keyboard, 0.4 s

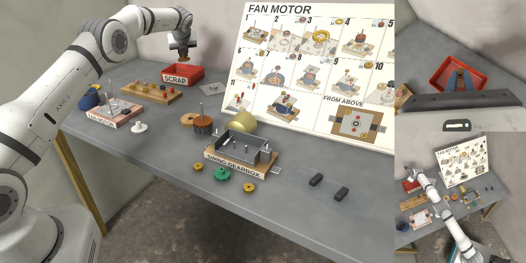R -88 341 1111, -7 75 66, 99 -1 11, 15. Base. Camera 461, -4 56 83, 100 8 0

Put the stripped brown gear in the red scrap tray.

> a1 f19 w2 q1 x7
